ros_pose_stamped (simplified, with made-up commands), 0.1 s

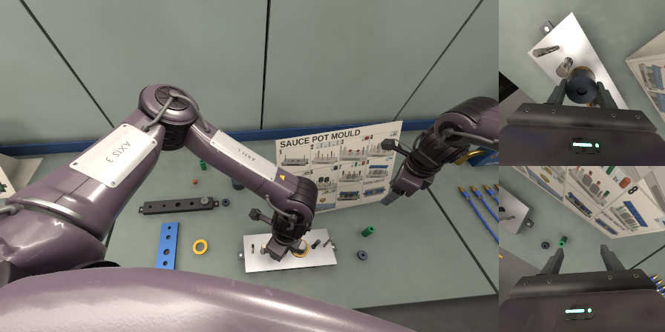R 510 -332 1032, 0 0 -100, 89 -45 0, 71. L 312 -38 929, 0 0 -100, 92 -38 0, 55. Base. Camera 128 13 1582, 57 13 -81, 21 -98 0
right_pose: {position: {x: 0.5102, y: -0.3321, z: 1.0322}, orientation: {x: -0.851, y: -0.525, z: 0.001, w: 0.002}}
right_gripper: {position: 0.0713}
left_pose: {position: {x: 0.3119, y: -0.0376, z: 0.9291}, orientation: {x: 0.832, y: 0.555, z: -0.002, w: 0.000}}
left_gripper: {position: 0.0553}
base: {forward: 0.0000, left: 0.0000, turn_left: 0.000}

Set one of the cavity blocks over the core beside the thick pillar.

right_pose: {position: {x: 0.5103, y: -0.3318, z: 1.0322}, orientation: {x: -0.851, y: -0.524, z: 0.001, w: 0.002}}
left_pose: {position: {x: 0.3116, y: -0.0370, z: 0.9295}, orientation: {x: 0.832, y: 0.554, z: -0.002, w: 0.000}}
left_gripper: {position: 0.0783}
base: {forward: -0.0001, left: 0.0000, turn_left: 0.000}
